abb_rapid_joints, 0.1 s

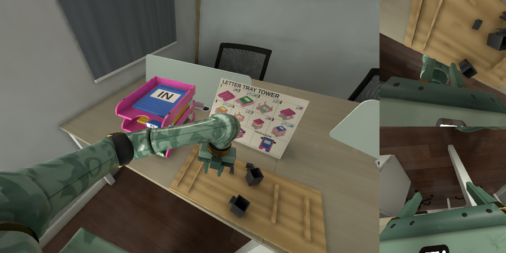R joints -45 -3 19 122 39 -59 -8, 169 -326 725, 41 0 -91, -2 100 -1, 110. L joints 59 15 -67 94 106 -132 -56, 429 48 908, -6 2 -100, 12 -99 -2, 35. Torso joints 364. Base. Head 20 44. Camera 134 28 1405, 68 25 -69, 34 -94 0
T_ROB_R: MoveAbsJ [-45.0,-2.8,19.0,122.3,38.9,-58.7,-8.3], vmax, fine, tool0;
T_ROB_R: g_MoveTo 110.0;
T_ROB_L: MoveAbsJ [59.1,15.4,-66.5,94.4,106.1,-132.2,-56.3], vmax, fine, tool0;
T_ROB_L: g_MoveTo 35.5;
Set_torso [364.3];
Set_base [0.0,0.0,0.0];
Set_head [20.0,44.0];

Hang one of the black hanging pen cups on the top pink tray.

T_ROB_R: MoveAbsJ [-45.0,-2.8,19.0,122.2,39.0,-58.7,-8.3], vmax, fine, tool0;
T_ROB_L: MoveAbsJ [55.7,9.5,-66.0,90.8,101.1,-132.6,-64.9], vmax, fine, tool0;
Set_base [0.0,0.2,0.0];
Set_head [19.9,44.1];
